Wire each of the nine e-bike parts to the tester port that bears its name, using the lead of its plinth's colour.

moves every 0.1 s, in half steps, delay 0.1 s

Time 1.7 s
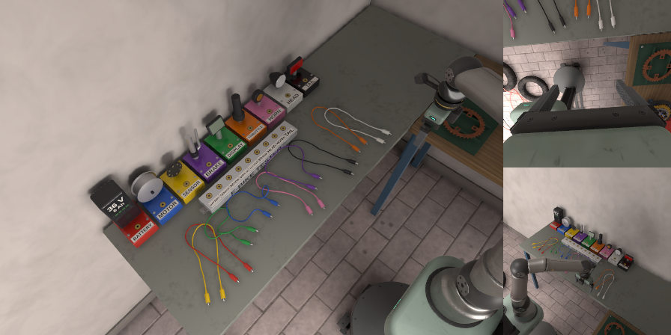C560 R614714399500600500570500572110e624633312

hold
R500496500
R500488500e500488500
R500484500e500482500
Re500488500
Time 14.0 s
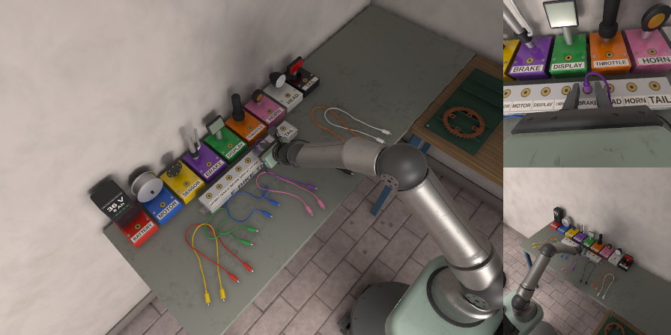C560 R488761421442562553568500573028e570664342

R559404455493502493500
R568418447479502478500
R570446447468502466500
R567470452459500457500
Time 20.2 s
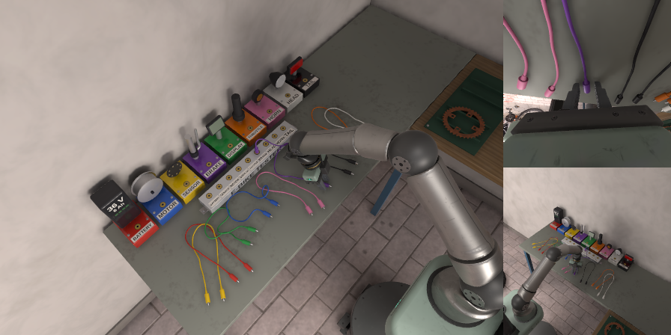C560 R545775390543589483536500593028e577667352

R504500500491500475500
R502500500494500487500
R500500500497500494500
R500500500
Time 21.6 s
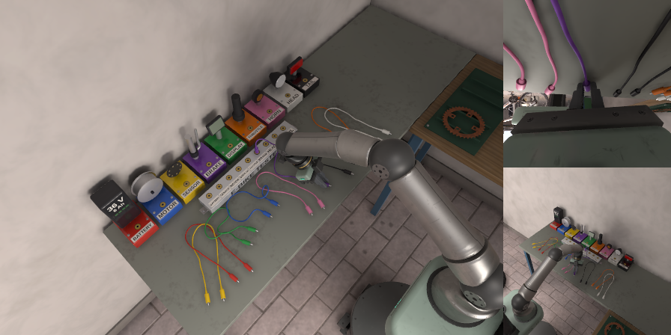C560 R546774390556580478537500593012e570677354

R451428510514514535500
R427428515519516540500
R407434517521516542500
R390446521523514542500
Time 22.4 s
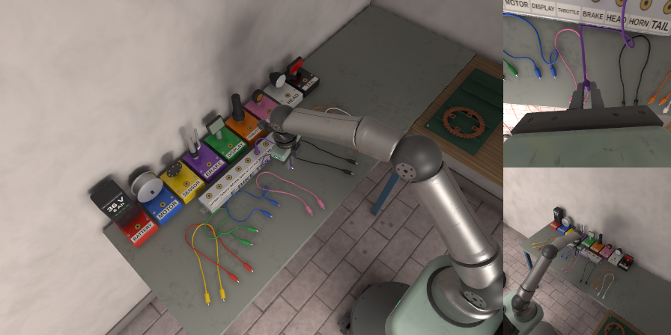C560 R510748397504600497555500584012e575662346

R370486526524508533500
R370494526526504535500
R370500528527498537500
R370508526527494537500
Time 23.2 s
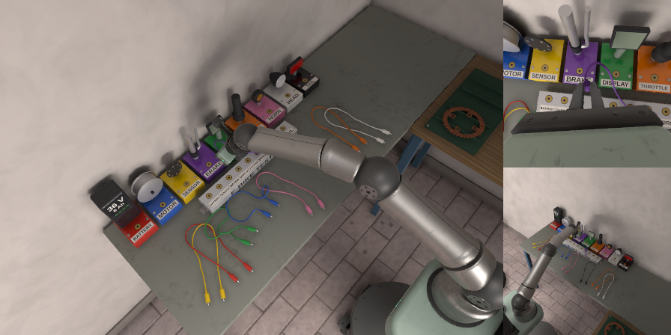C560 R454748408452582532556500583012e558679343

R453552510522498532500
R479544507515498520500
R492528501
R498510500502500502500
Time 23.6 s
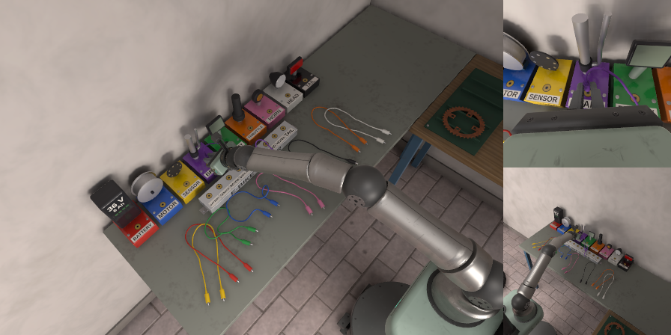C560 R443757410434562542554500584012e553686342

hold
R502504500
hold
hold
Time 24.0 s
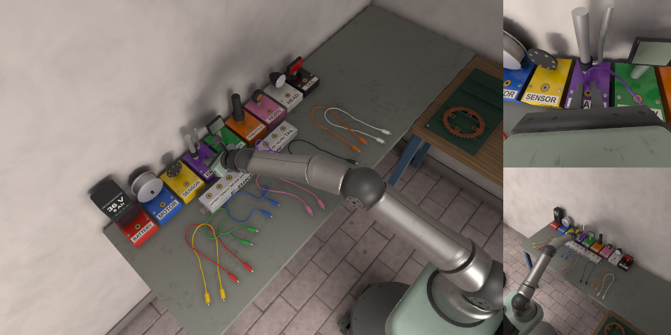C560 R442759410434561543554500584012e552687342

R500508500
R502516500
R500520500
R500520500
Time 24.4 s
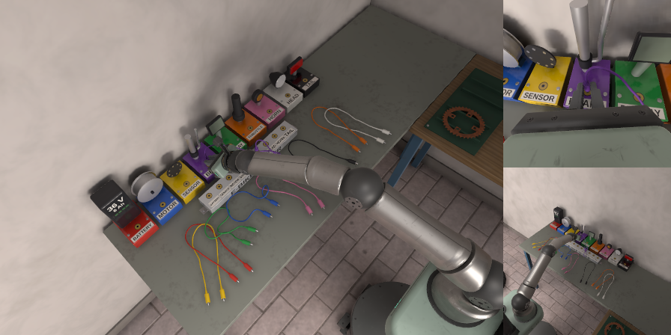C560 R443761410434561543554500584012e552688342

R502528500
R504538500
R504546500
R506550497
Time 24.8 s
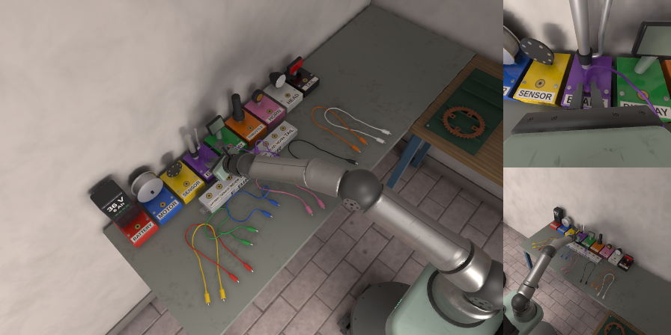C560 R443764410432559544554500584012e551690342

R506552497
R506550499
R504532500
R502516500
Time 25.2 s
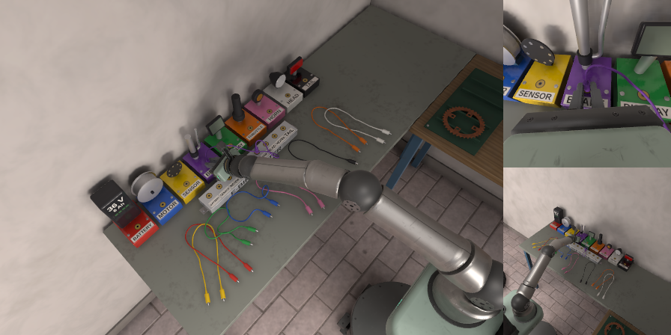C560 R443764410431557544554500584012e551690341

R502506500
R500498502
R500496502
hold
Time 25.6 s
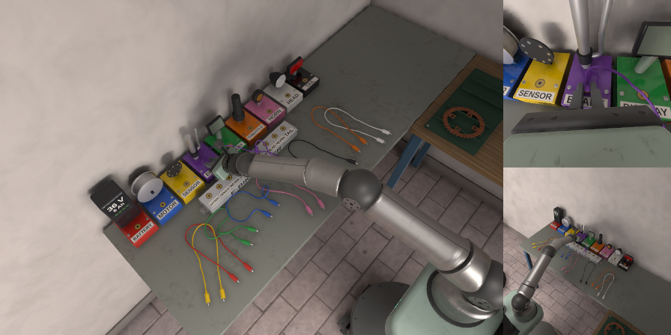C560 R443764410434561543554500584012e551690342

hold
R502496500500500500516
hold
hold
hold
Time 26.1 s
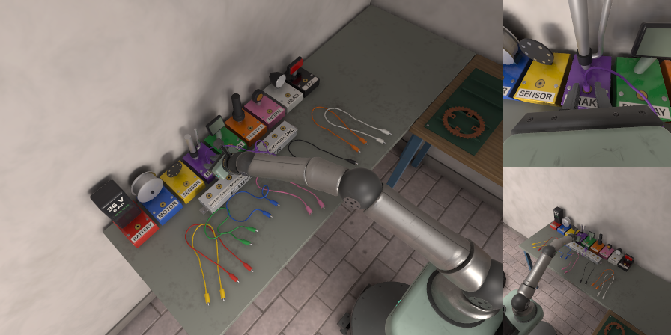C560 R443763410434562543554500584028e552689342

R503488496
R515462488
R529434476
R548416460500498500500
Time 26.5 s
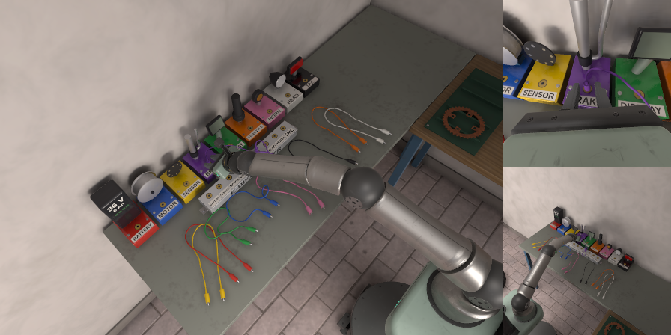C560 R444760409434562543554500584028e553685341

R562414446498498496500
R571422435493498489500
R574444431485498476500
R574464431475496459500e553448492
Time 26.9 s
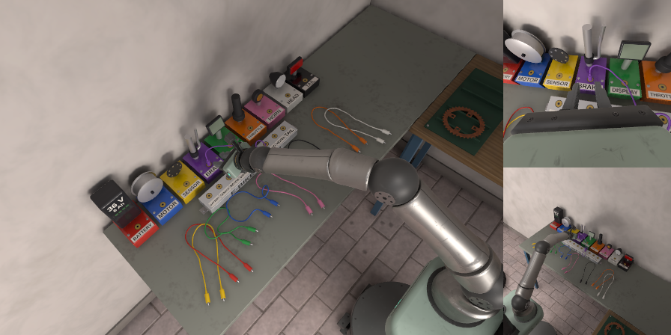C560 R457742398435565541553500585028e564663333

R572482431468496448500e534474502
R573498433467498444500e512492503
R569514433467500444500
R565528438465502444500
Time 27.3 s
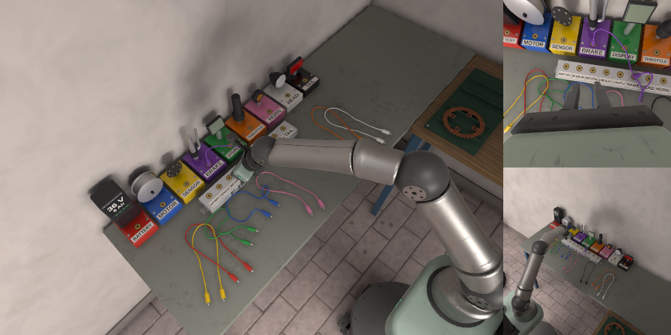C560 R473737383462589523551500586028e572655331

R562544442465504444500
R556560449465504446500
R549574456465504446500
R540586463465504444500
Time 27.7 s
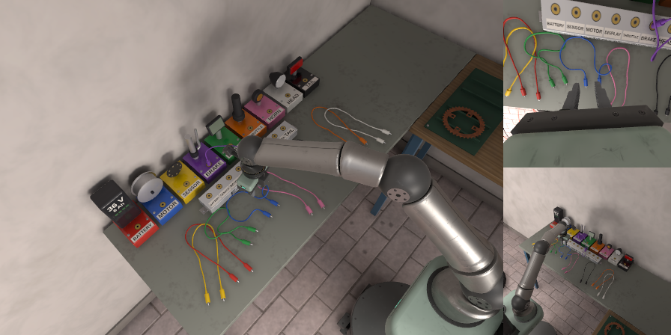C560 R487745370501600499553500585028e565662334

R529588474470504451500
R518582484476502465500
R509560491485502480500
R504536498493502491500
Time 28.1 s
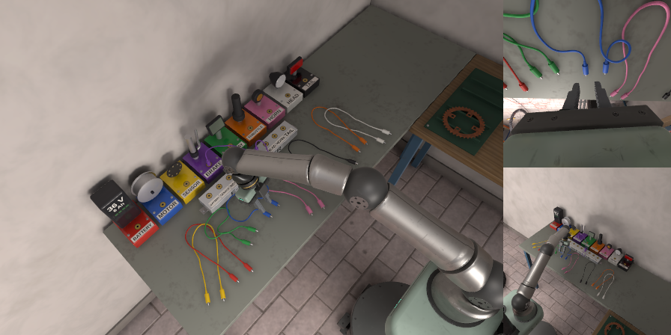C560 R494763364535591477555500583028e552686340

R502514500498500496500
hold
hold
hold
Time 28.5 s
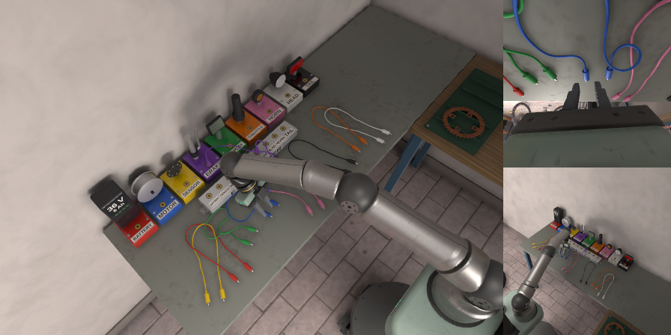C560 R494768364539588474556500583028e549692341

R498512500500500498500
R496526500
R498532500498500496500
R500528500
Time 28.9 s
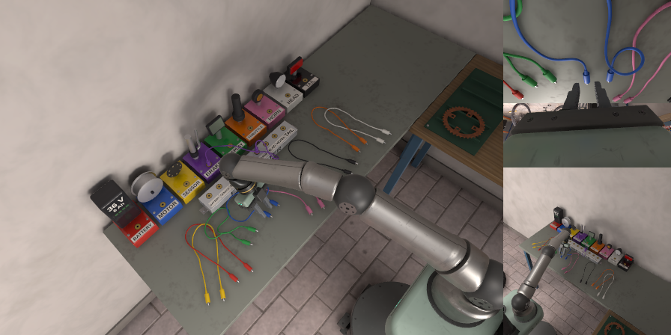C560 R493771364540588474556500583028e548695341

R498522500
R500510500500500500500
R500504500
R500502502
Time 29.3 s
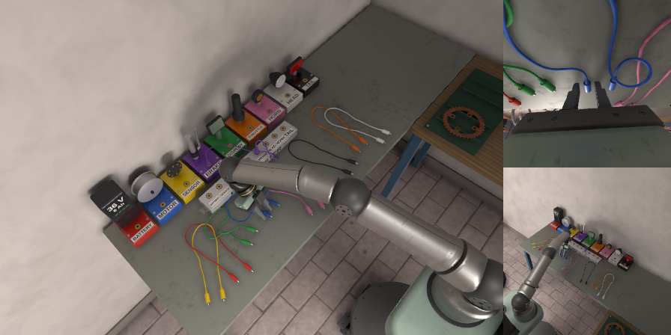C560 R493775364541587473556500583028e547699341

hold
hold
R500500500500500500472
hold
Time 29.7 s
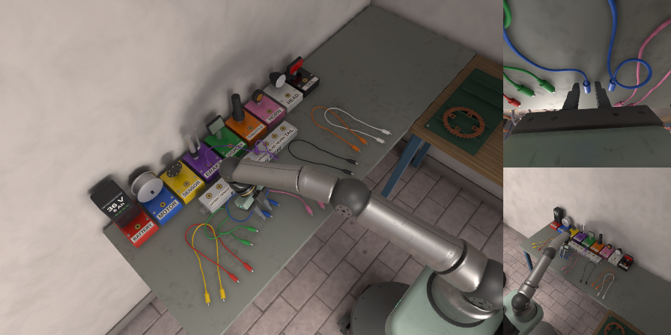C560 R493776364541587473556500583028e547699342

hold
hold
R500494500
R494470501505500505500
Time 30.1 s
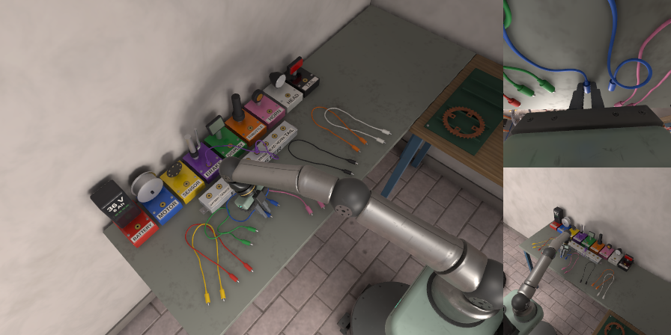C560 R493776364541587473556500583012e547699342

R484444504510498515500
R465426510518494530500
R442422519525492539500
R422426521527492543500
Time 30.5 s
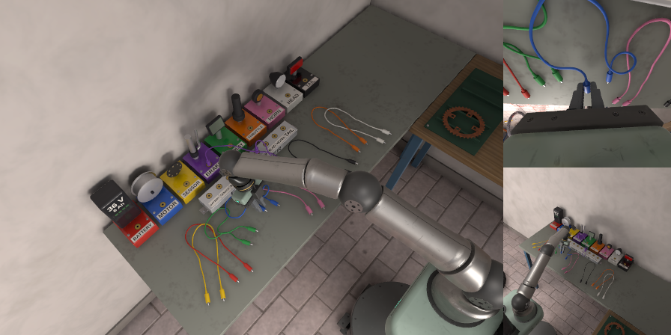C560 R488763366527595483553500585012e550688339

R404436526526490545500
R389446529526490545500
R379456529524490546500
R368468528524490547500
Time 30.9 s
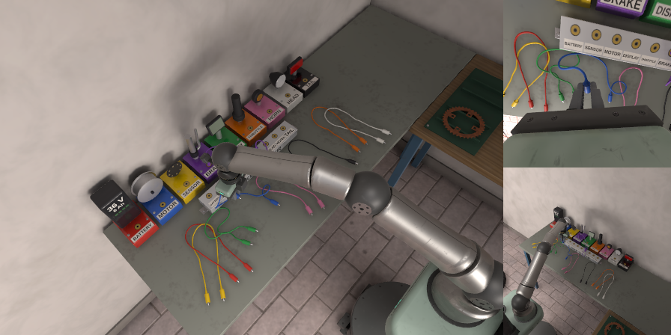C560 R466749371495600503547500588012e552680335

R364478528524490547500
R364490524522492548500
R367500518522494548500
R378510511522494550500
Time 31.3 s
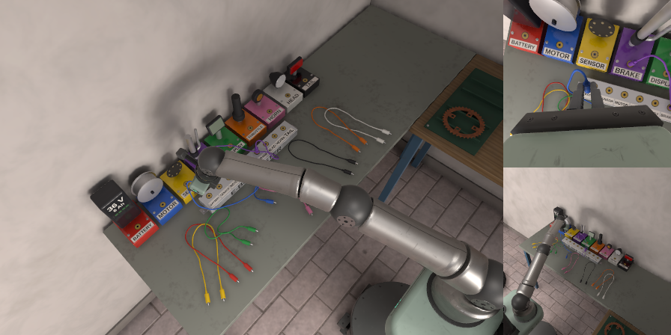C560 R437745377460590518541500591012e545692332

R387522501522494550500
R399532494520494550500
R408546485518494548500
R431552480515494541500
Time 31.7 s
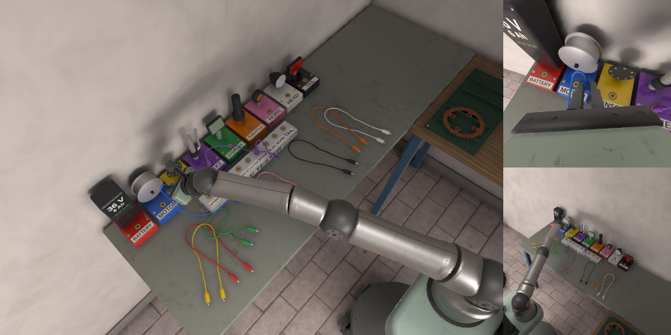C560 R413750377430566528537500593012e539705329

R453552475512494531500
R475534479506496517500
R493518491
R500506498
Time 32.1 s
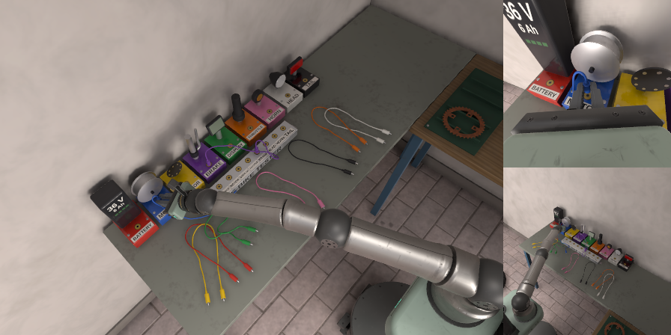C560 R404758372418550529534500594012e537713327

hold
hold
R500500500
hold
R500502500
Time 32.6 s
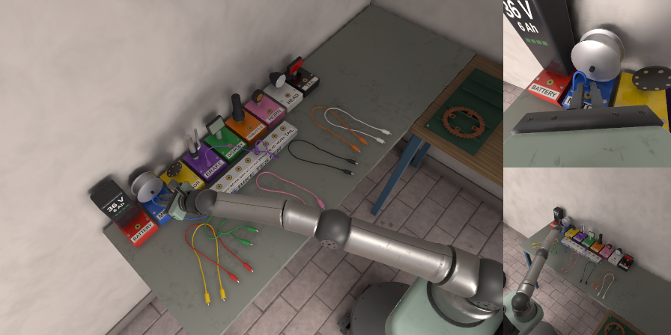C560 R404758372418550529534500594012e537714327

R500508500
R500516500
R500520498
R500520498
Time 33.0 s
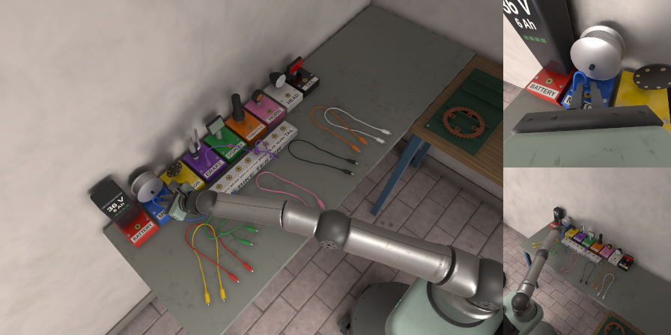C560 R404760372418550529534500594012e537715327

R502526500
R504540500
R504550500
R504560498
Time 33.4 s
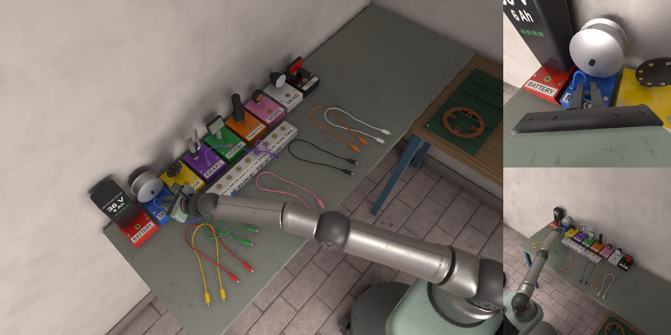C560 R404763372417548529534500594012e537716326

R504554498
R504550498
R504534498
R502516500
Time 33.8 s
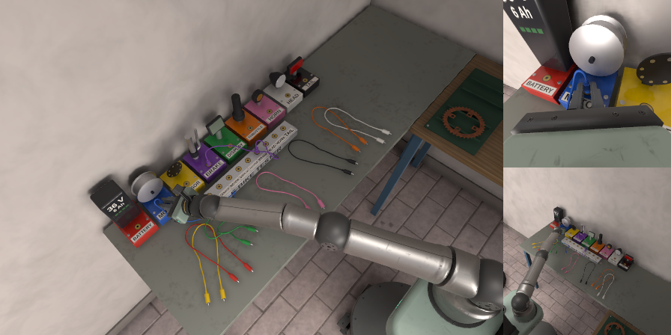C560 R404764372416545530534500594012e536717326

R502506500
R500498500
hold
hold
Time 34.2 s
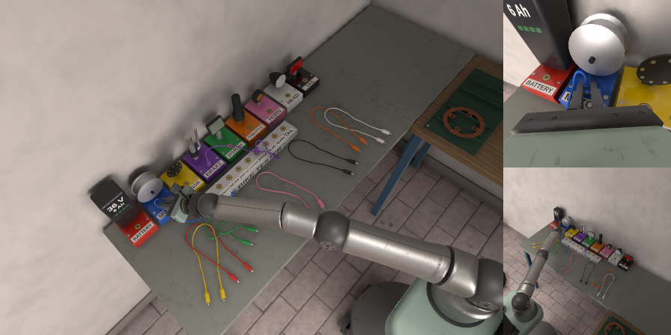C560 R404764372418550529534500594012e537717327

hold
hold
R500498500500500500516
hold
hold
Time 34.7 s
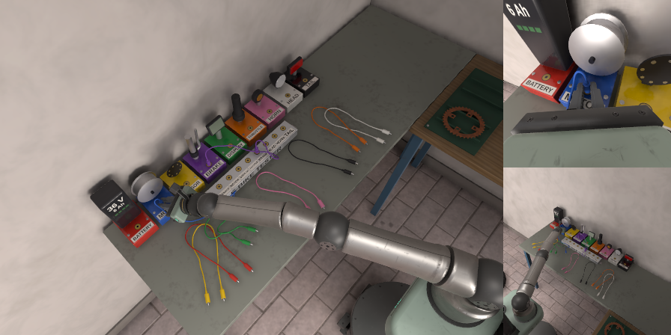C560 R404764372418550529534500594023e537717326

hold
R508486497
R521460491
R539434485
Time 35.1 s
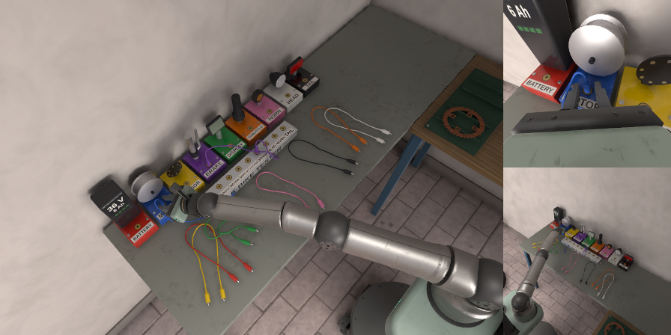C560 R405763372418550529534500594028e537714327

R558424479
R576424477500500498500
R596432476497502490500
R608444477491502479500
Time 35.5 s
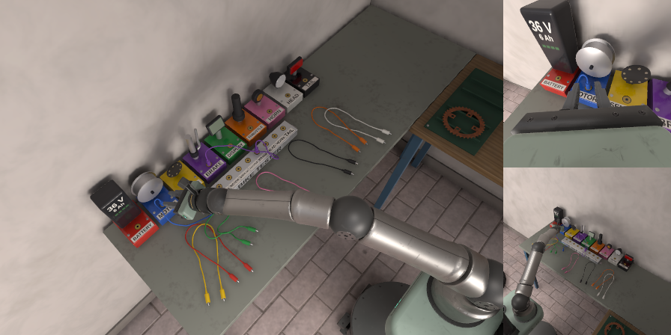C560 R417747368418550529534500594028e544684323

R618458478485502459500
R623476483481502444500
R622494489478496438500
R618510496478488436500
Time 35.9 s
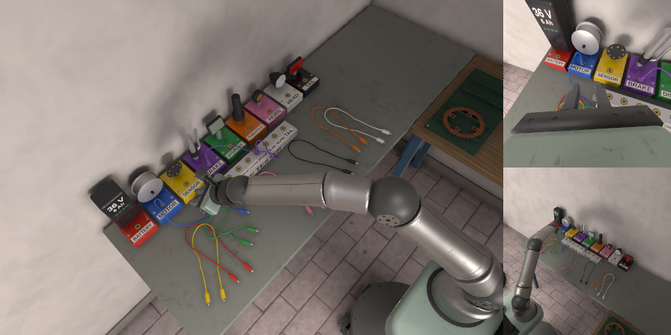C560 R442737363435572525535500593028e560661322

R613526505478480438500
R604540510482476438500
R593556519484476437500
R576570527486478437500
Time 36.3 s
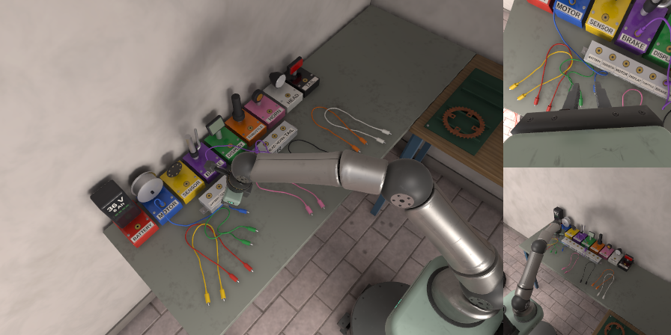C560 R467741364472596507523499597028e565660331

R557584535490478437500
R535590536495476440500
R512584533496480454500
R499570528498486470500
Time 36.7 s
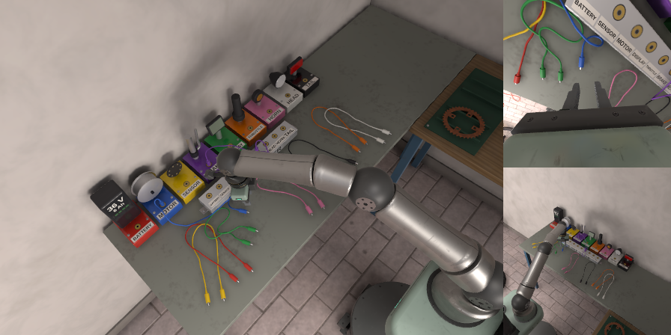C560 R480758370517598500505500600028e552682337

R496544517500492486500
R497522506
hold
R500504500500500498500
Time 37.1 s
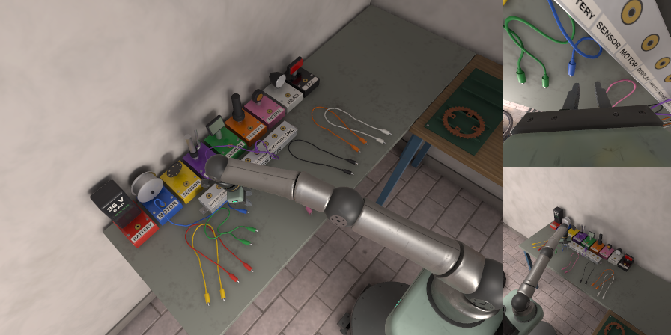C560 R479768374530595501499500600028e543703337

hold
R500500500
hold
R498500498500502502500
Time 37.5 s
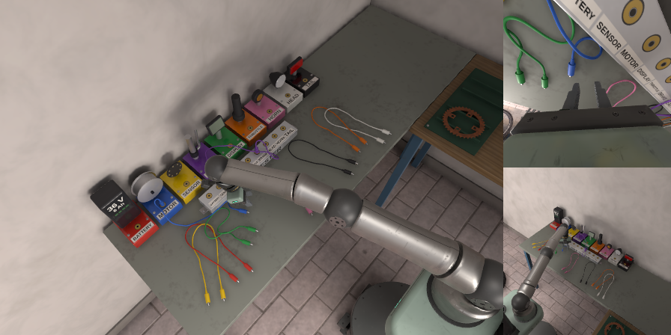C560 R479768374531595500499500600028e543705337

R491496493500510502500
R486494484500522504500
R479496472501532506500
R476496469501534508500
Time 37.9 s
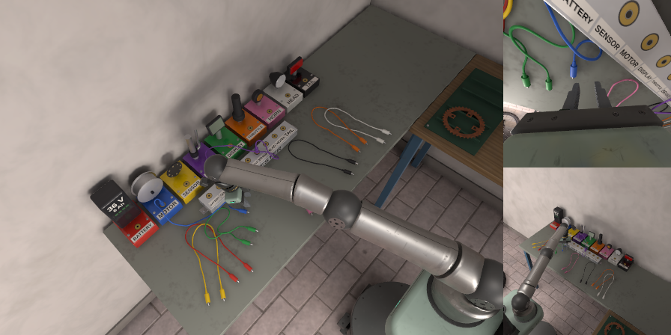C560 R478768373530596498507500600028e542706336

R477504475501530508500
R484506486501524506500
R493506495500514502500
R500504500500506500500
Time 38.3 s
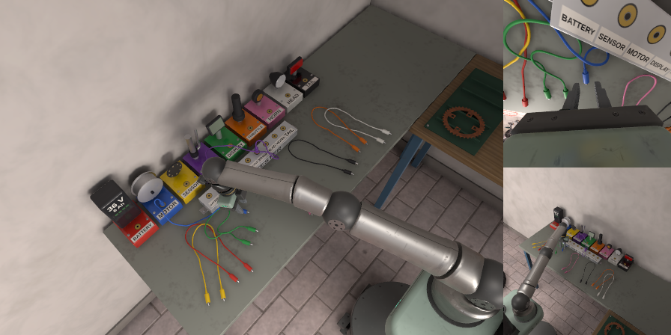C560 R473768367523597493530500595028e542705335

R500502500
hold
hold
hold
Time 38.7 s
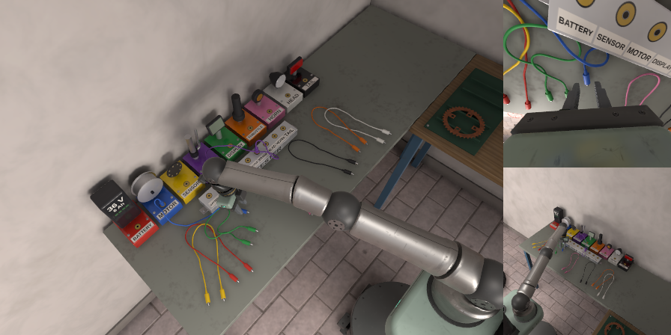C560 R473769367523597492532500595028e542706335

R500512500500498502500
R498524500500496502500
R500528500500496500500
R498530500500496500500
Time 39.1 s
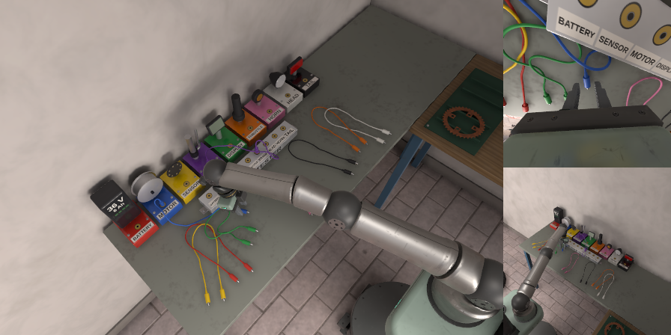C560 R473772367523597493531500595028e542706336

R500520500
R500512500
hold
hold
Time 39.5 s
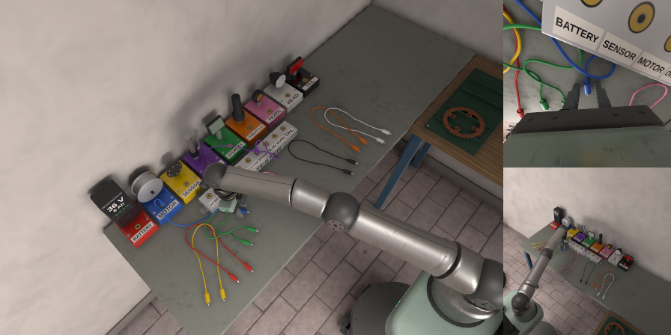C560 R473776367523597493529500596028e542707336

hold
R500500500500500500472
hold
hold
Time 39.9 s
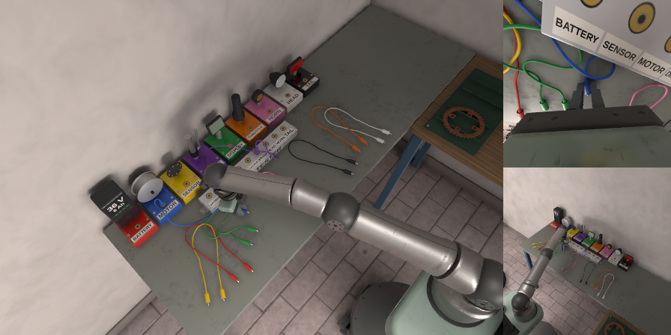C560 R473776367523597493529500596013e542708336

hold
R502498500
R507486495
R517474490500502500500
R534474478500504500500
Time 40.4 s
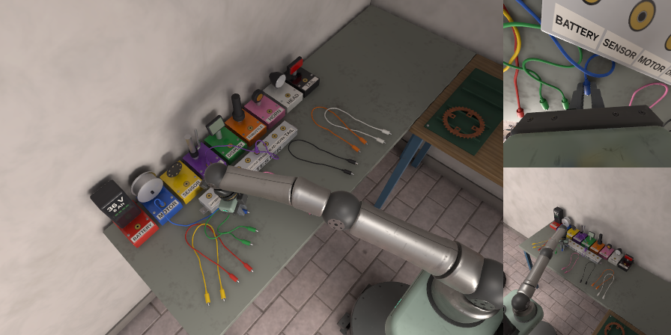C560 R473775367523597493529500596012e542705336

R549486470500506498500
R543506475e531436506
R528524483
R513526490
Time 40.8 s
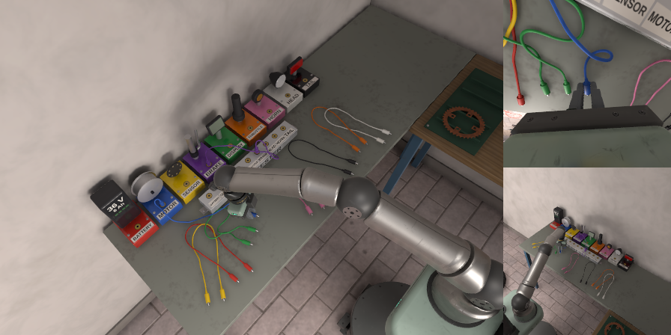C560 R482772362523597493532500595012e549687336

R504514498500502500500
R500506502
hold
hold
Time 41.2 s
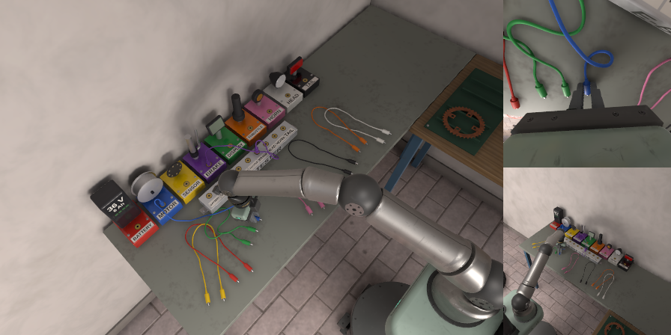C560 R484776360523597492533500594012e549686337

R500502500500500500516
hold
hold
hold
R500498500498500496500
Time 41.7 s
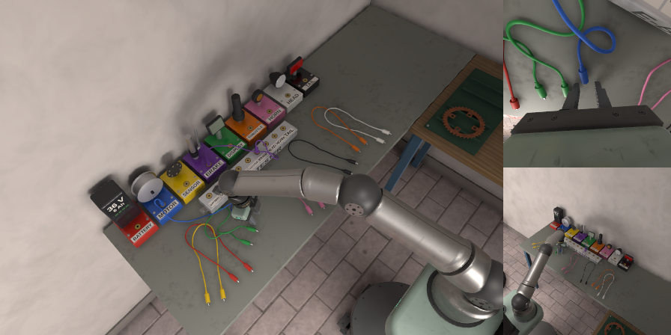C560 R484776360523597492533500594028e549687337

R500498500497500488500
R500500498494500483500
R500500498494500481500
R500500500494498485500
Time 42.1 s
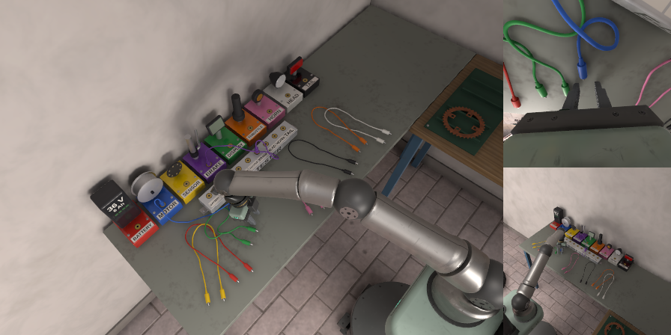C560 R484776360530595489533500594028e547693337

R500502500497498490500
hold
R500500500500500498500
hold
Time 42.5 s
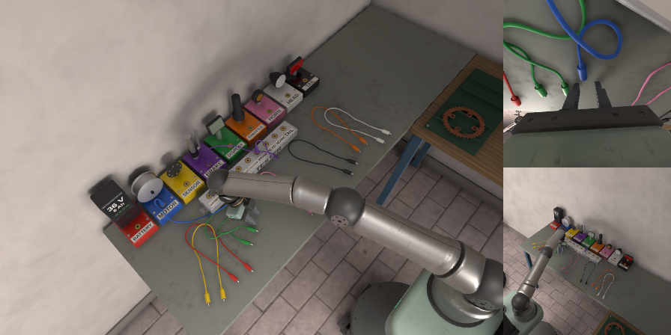C560 R484776360538592487532500595028e543701336

hold
hold
R492470501500500504500
R480446504503502510500
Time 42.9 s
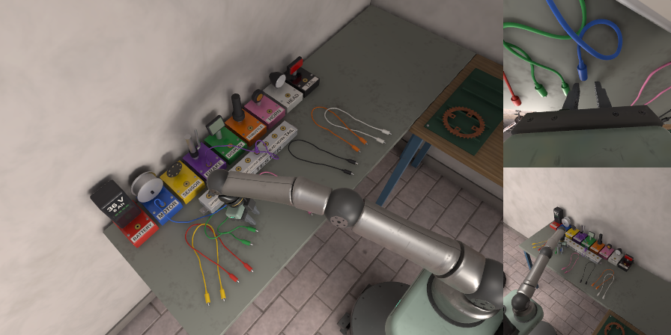C560 R484776360538591487532500595028e543702336

R461454511506508515500
R447480512506512517500
R461500509505508511500
R484510504503504506500
